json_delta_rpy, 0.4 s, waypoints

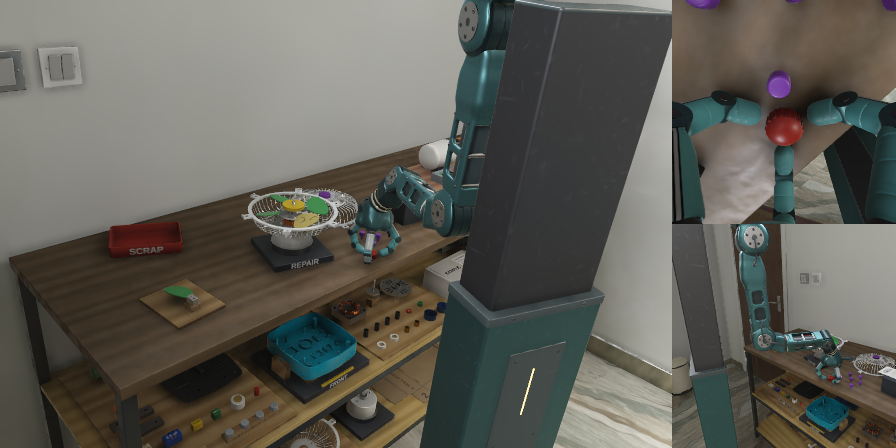R 413 -2 819, 0 0 -100, -91 -41 0, 44, tips 0 -30 137, 26 15 137, -26 15 137. Base. Camera -706 627 1530, 81 -38 -44, -39 -92 7

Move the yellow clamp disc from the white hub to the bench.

{"arm": {"position": {"x": 8.6, "y": 20.1, "z": 137.3}, "rotation": {"roll": 0.0, "pitch": -0.5, "yaw": 8.1}, "grip": 0.36, "thumb": {"thumb_x": 0.0, "thumb_y": -5.0, "thumb_z": 2.0}, "index": {"index_x": 3.7, "index_y": 1.8, "index_z": 3.2}, "middle": {"middle_x": -4.3, "middle_y": 3.0, "middle_z": 3.0}}, "base": {"forward": -0.1, "left": 0.0, "turn_left": 0.0}}
